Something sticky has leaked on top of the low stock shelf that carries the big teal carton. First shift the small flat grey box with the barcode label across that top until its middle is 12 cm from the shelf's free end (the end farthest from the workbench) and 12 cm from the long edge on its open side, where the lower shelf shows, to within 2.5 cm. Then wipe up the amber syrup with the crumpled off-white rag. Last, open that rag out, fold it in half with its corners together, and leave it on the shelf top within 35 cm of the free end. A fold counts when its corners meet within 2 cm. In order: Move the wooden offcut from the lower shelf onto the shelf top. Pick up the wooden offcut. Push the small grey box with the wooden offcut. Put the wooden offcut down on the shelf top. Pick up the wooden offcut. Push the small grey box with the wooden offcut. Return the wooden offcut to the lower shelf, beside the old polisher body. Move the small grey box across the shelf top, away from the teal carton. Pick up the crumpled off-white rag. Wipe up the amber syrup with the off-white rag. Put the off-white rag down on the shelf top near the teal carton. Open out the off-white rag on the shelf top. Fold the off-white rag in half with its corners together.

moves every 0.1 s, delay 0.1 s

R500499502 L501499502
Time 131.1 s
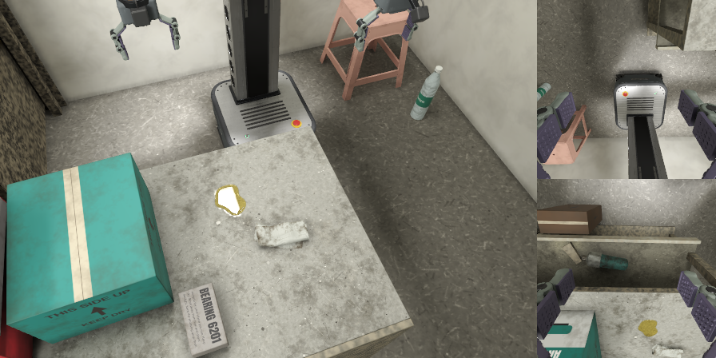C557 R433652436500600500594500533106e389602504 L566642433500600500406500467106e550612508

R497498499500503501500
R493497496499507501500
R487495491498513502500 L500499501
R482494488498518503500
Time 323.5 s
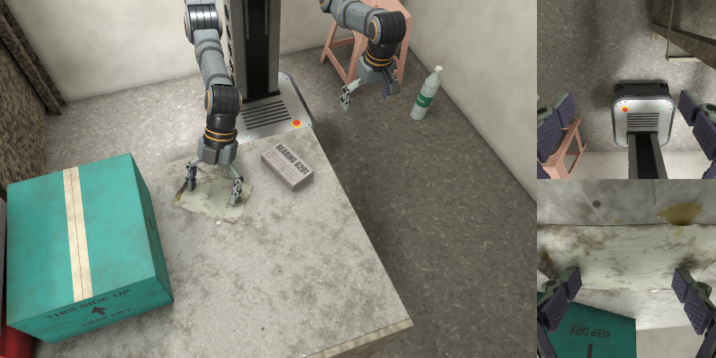C557 R469699367484587453594500467096e459659472 L566690433500600500406500467106e550660508

R496502501
R495502500
hold
R496502501
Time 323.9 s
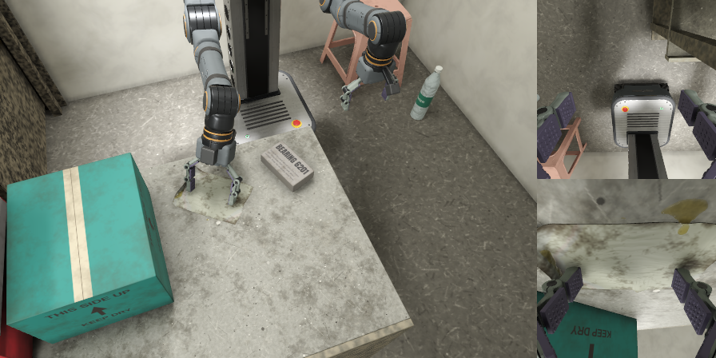C557 R468699366484587453594499467097e458659472 L566690433500600500406500467106e550660508

R496502501
R495502501
hold
R496502501
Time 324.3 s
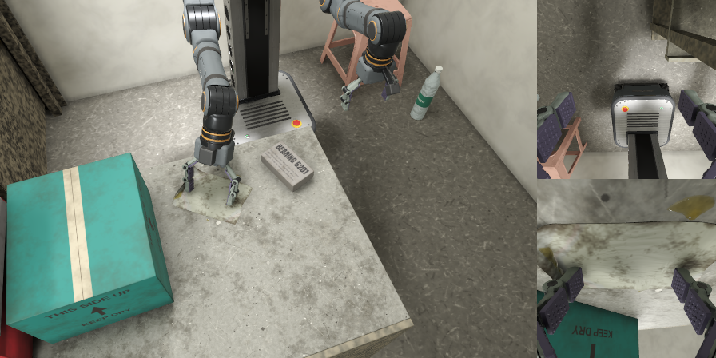C557 R467699366484587453594499467096e458659472 L566690433500600500406500467106e550660508

R496502501
R495502501
hold
R496502501
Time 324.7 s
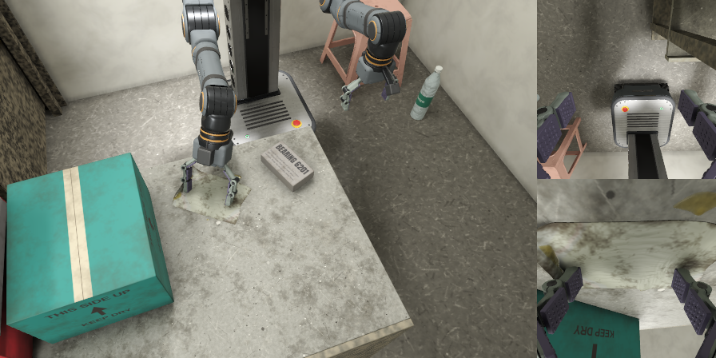C557 R467699366484587453594499467096e457659472 L566690433500600500406500467106e550660508

R496503501
R496502500
R495502501
R495502500
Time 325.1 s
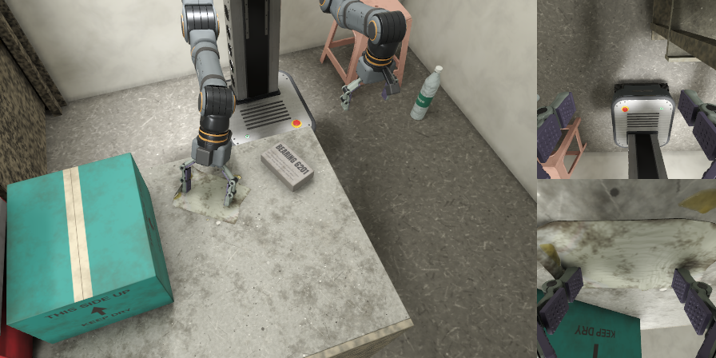C557 R466699366484587453594499467097e457659472 L566690433500600500406500467106e550660508

hold
R496502501
R496502501
R495502501
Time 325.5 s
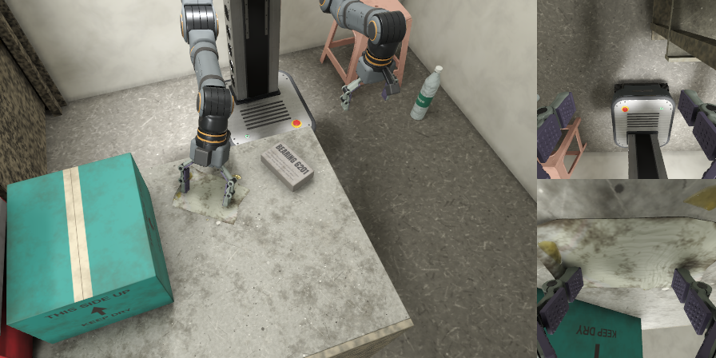C557 R465699366484587453594499467096e456659472 L566690433500600500406500467106e550660508

R495502501
hold
R497502501
hold
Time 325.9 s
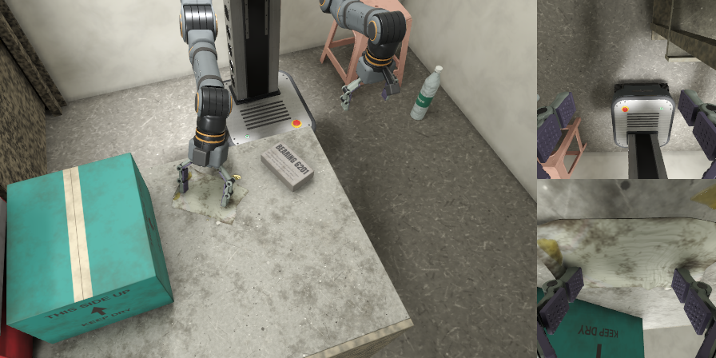C557 R464699365484587453594499467096e456659472 L566690433500600500406500467106e550660508

hold
hold
hold
hold
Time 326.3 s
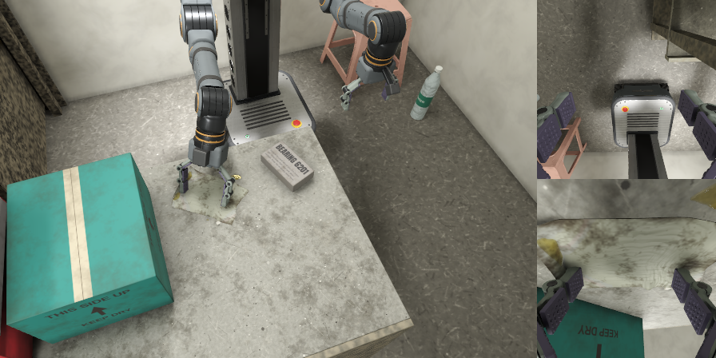C557 R464699365484587453594499467097e456659472 L566690433500600500406500467106e550660508

hold
hold
hold
hold
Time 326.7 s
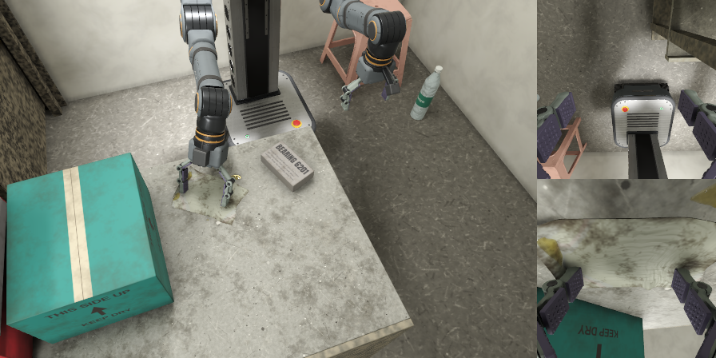C557 R464699365484587453594499467097e456659472 L566690433500600500406500467106e550660508

hold
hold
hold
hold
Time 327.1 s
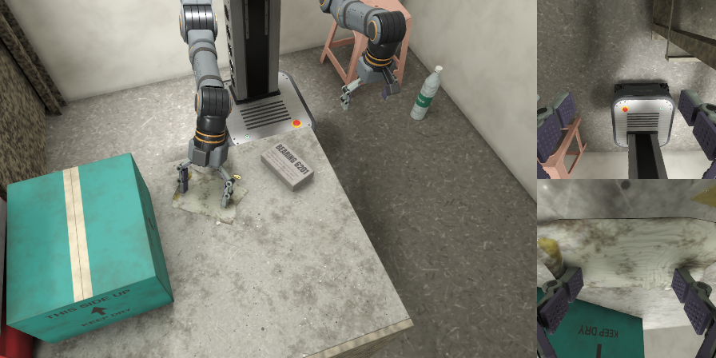C557 R464699365484587453594499467097e456659472 L566690433500600500406500467106e550660508

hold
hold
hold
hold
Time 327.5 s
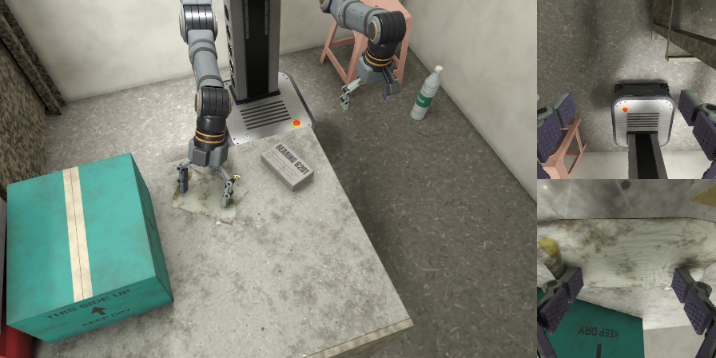C557 R464699365484587453594499467097e456659472 L566690433500600500406500467106e550660508

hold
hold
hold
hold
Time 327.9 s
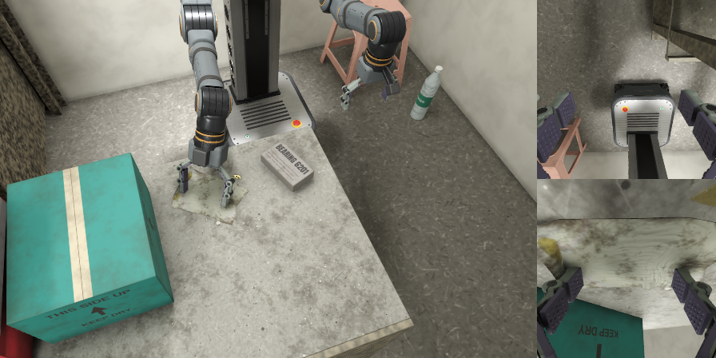C557 R464699365484587453594499467097e456659472 L566690433500600500406500467106e550660508

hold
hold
R498502501500500500500
hold
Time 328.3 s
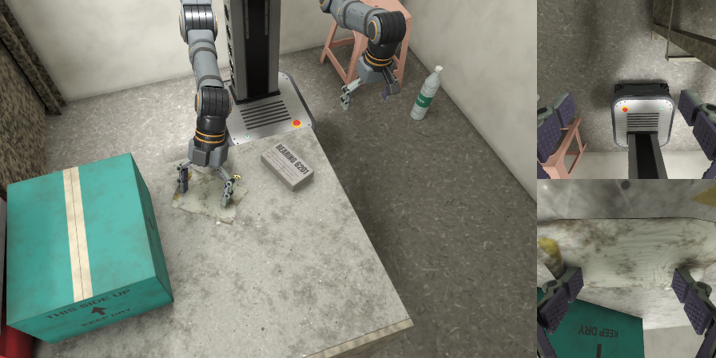C557 R464699365484587453594499467096e456659472 L566690433500600500406500467106e550660508

R498502501500501499500
R499502501499501498500
hold
R500502501499500497500
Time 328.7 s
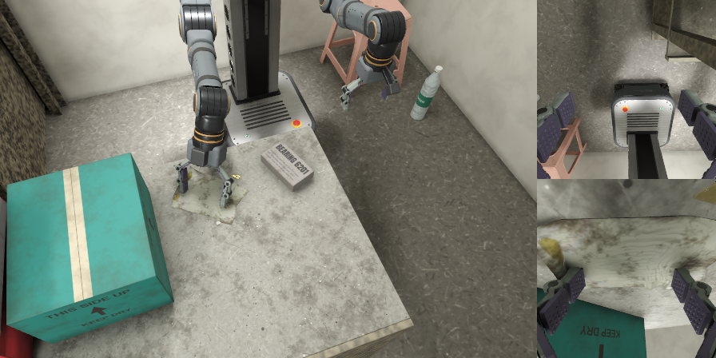C557 R464699365485587452594498466096e455659472 L566690433500600500406500467106e550660508

hold
R500502501
hold
R499502502
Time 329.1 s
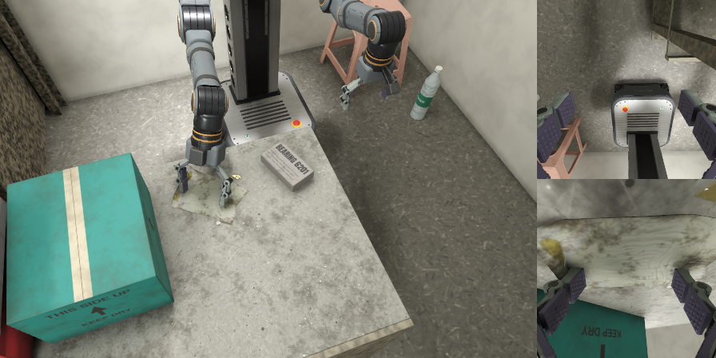C557 R463699365486587452594496466096e454659472 L566690433500600500406500467106e550660508

hold
R499502502
R499501502
R499501502
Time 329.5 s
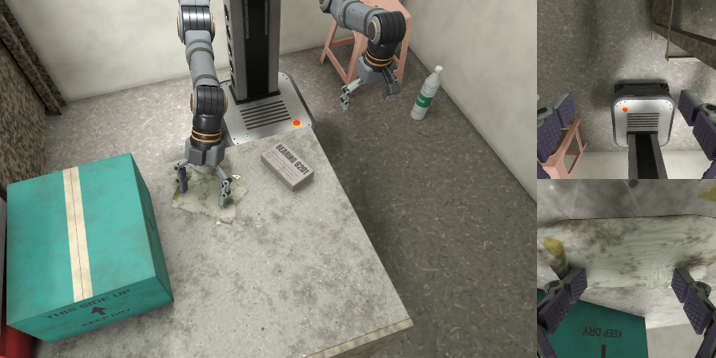C557 R463699366486587452594496467096e454660472 L566690433500600500406500467106e550660508

R499502502
R499502502
R499501503
R499501503
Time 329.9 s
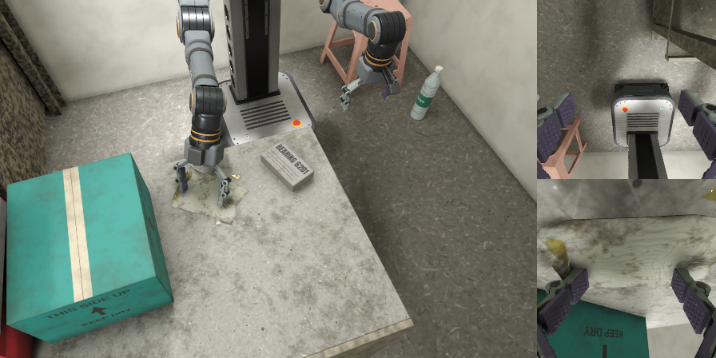C557 R463699366487587452594496467095e454660472 L566690433500600500406500467106e550660508

R498502503
hold
hold
R499501503
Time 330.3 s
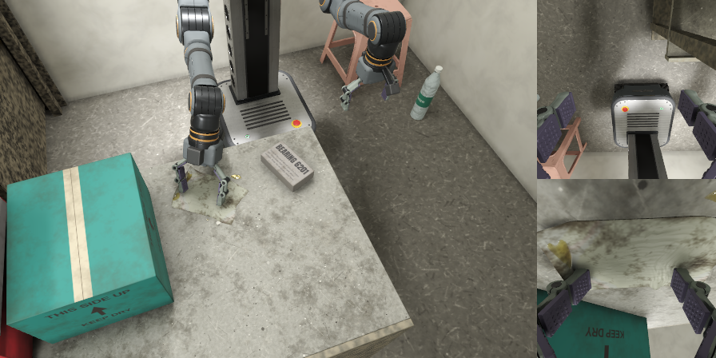C557 R462699366487586452594496467095e453661473 L566690433500600500406500467106e550660508

hold
R498502503
hold
R498501503
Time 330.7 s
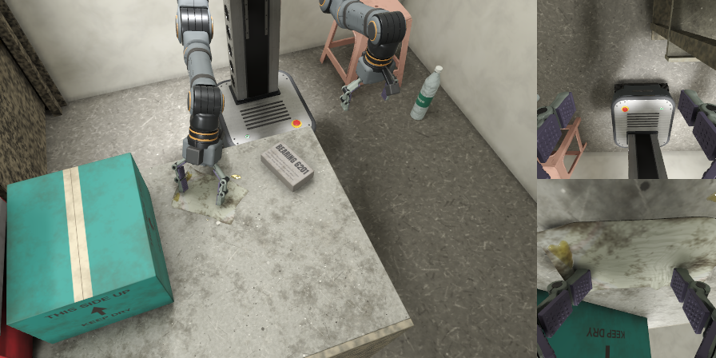C557 R462700366487586451594495467095e452661473 L566690433500600500406500467106e550660508

R498501503
R498502503
R498502502
R497502502
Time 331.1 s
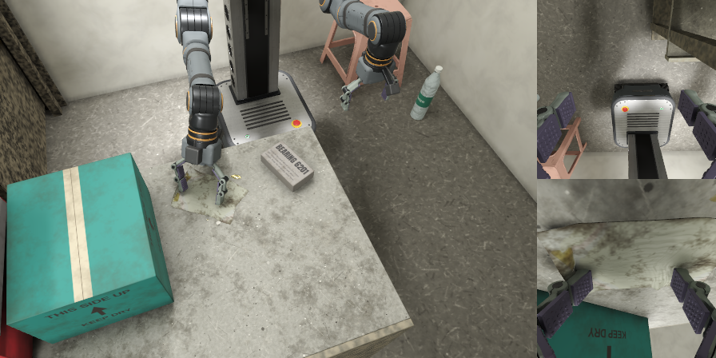C557 R461700367487586451594495467095e452662473 L566690433500600500406500467106e550660508

R497502503
hold
R497502503
hold
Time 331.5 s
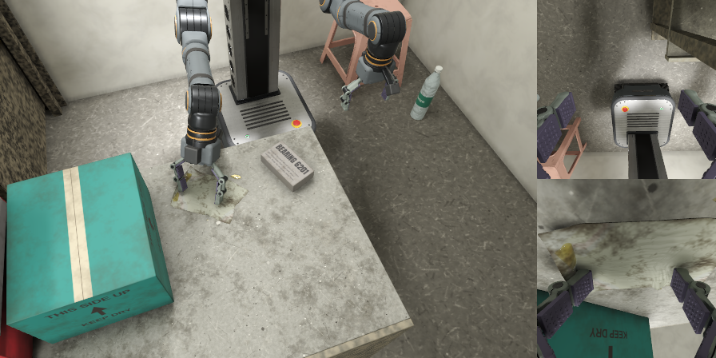C557 R461700367488586451594495467095e451662474 L566690433500600500406500467106e550660508

R497502503
R497502503
R497502503
R497502503
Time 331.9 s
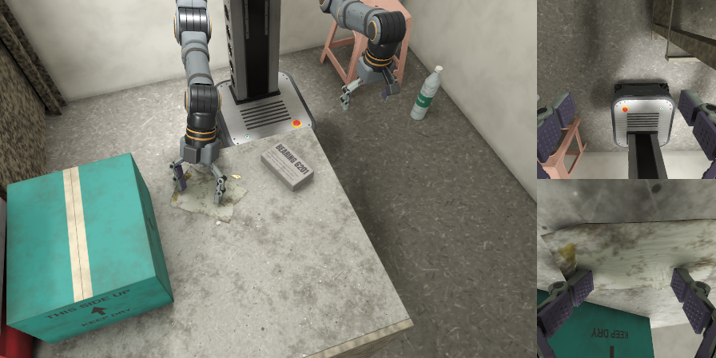C557 R460700367488586451594494467095e451662474 L566690433500600500406500467106e550660508

R497502503
R497502503
R497502503
R497502503
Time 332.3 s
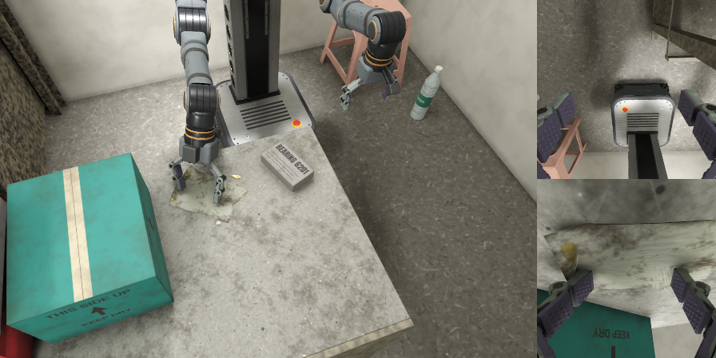C557 R460700367488586451594494467095e451663474 L566690433500600500406500467106e550660508

R496502503
hold
hold
hold
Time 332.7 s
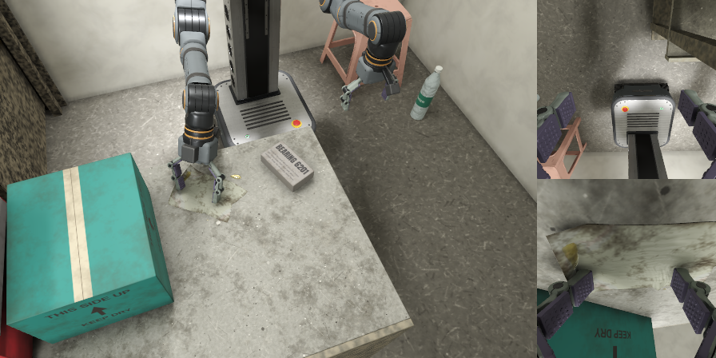C557 R459700368488586451594494467095e450663474 L566690433500600500406500467106e550660508

hold
R499494501501500502500
R499490502501500504500
R506486505501499504500
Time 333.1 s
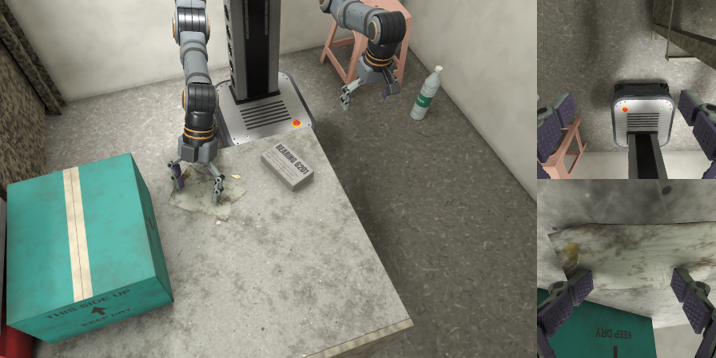C557 R459699368487587452594495466094e450663474 L566690433500600500406500467106e550660508

R515486510501499503500
R526490514501500502500
R527495514
R519499509
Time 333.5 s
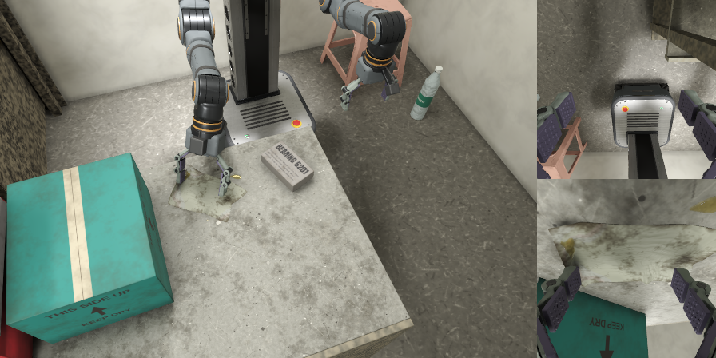C557 R464695371484587453594499467096e453663475 L566690433500600500406500467106e550660508

R507499504
hold
hold
hold
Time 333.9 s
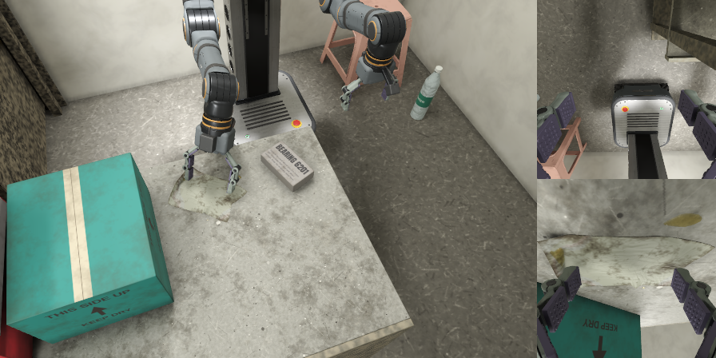C557 R468695372484587453594500467096e456664476 L566690433500600500406500467106e550660508

hold
R501499501
hold
hold
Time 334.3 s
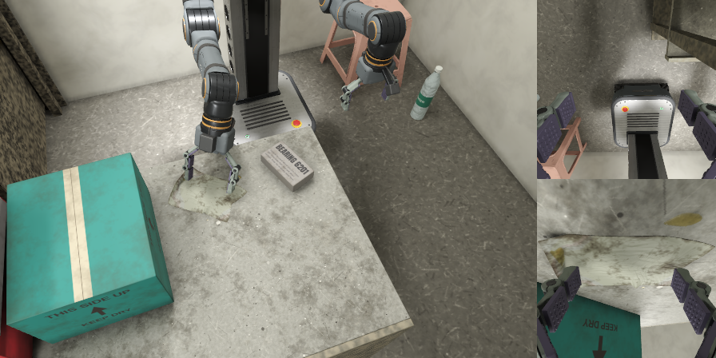C557 R468695372484587453594500467096e456664476 L566690433500600500406500467106e550660508

R500500502
R500501502
R500503502
R500503501
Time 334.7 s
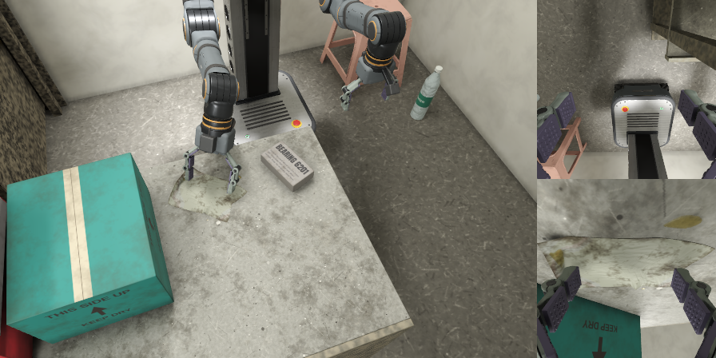C557 R468696372484587453594499467096e456664476 L566690433500600500406500467106e550660508

R500504501
R501503501
R501503502
R501503503
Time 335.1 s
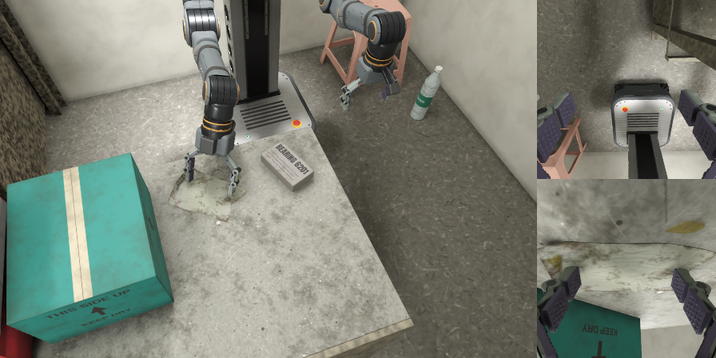C557 R468698372484587453594499467096e456664476 L566690433500600500406500467106e550660508

R500503504
R500503504
R500503503
R500504503
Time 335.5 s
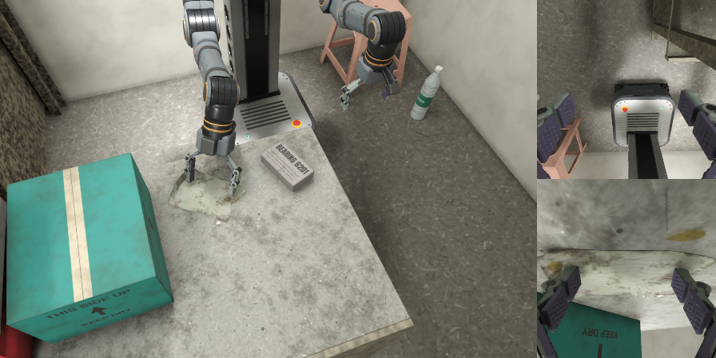C557 R468699373484587453594500467096e456665477 L566690433500600500406500467106e550660508

R500504504
hold
R501503504
R501504504
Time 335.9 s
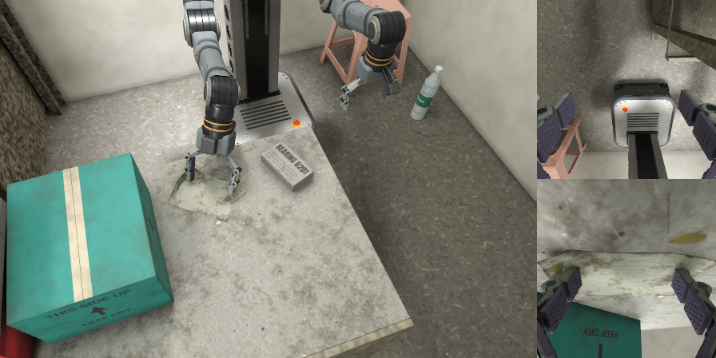C557 R468699373483586452594500467097e456666478 L566690433500600500406500467106e550660508

R501504505
hold
R501504505
R501504505
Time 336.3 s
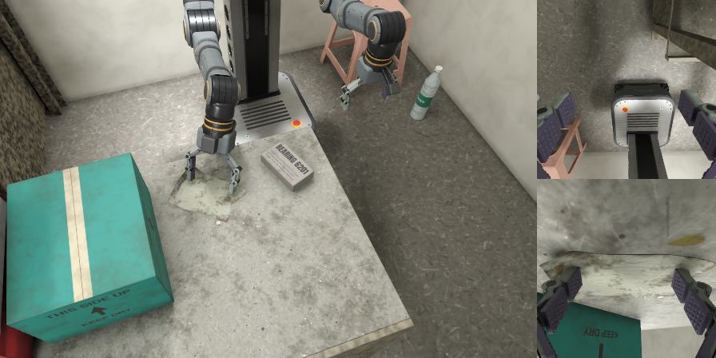C557 R468699374483586452594500467097e456666478 L566690433500600500406500467106e550660508

hold
R500504505
R500504505
R500504505
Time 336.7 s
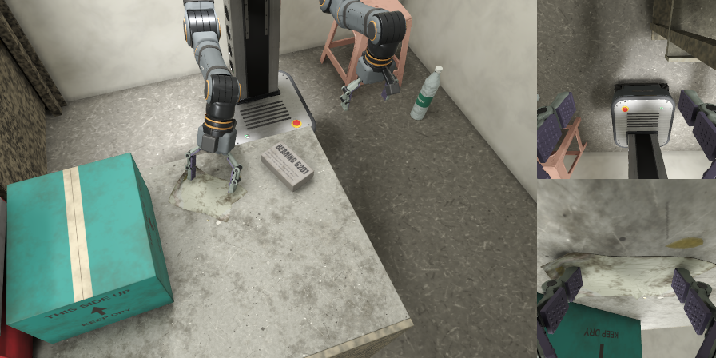C557 R468699375484586452594500467097e456667479 L566690433500600500406500467106e550660508

R501503505
R501504505
R501504505
R500504505
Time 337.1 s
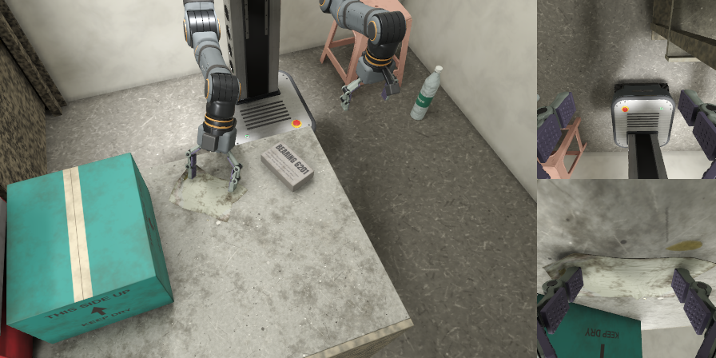C557 R468699376484586452594499467096e456668479 L566690433500600500406500467106e550660508

hold
R500504505
hold
R501504505
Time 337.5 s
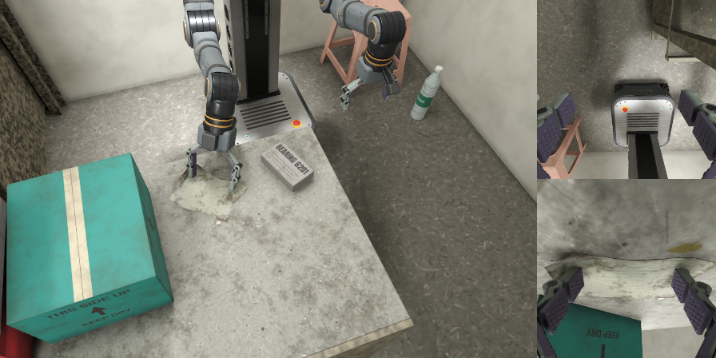C557 R468699376484586452594499467096e456668480 L566690433500600500406500467106e550660508

R501503505
R501504505
R500504505
R500504505
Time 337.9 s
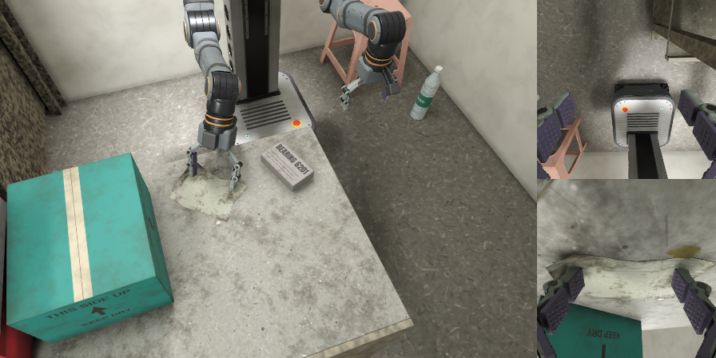C557 R468699377484586452594499467096e456669481 L566690433500600500406500467106e550660508

R500503505
R500504505
hold
hold
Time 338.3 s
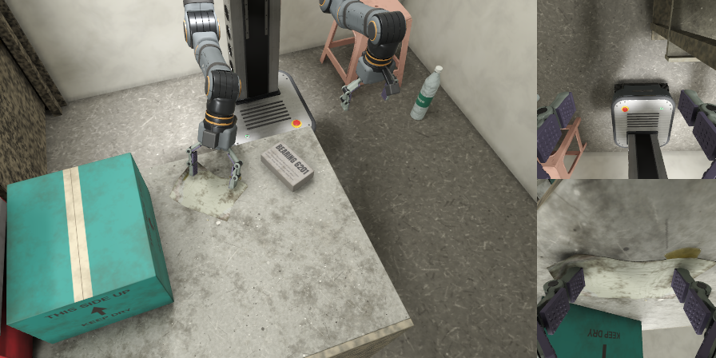C557 R468699378484586452594499467096e455669481 L566690433500600500406500467106e550660508

hold
hold
hold
hold
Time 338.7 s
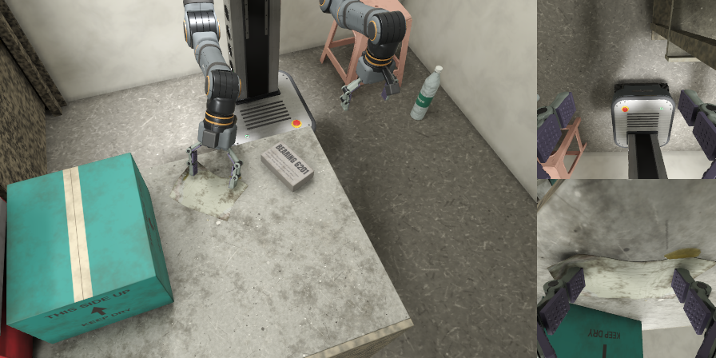C557 R468699378484586452594499467096e455670481 L566690433500600500406500467106e550660508

hold
hold
hold
hold
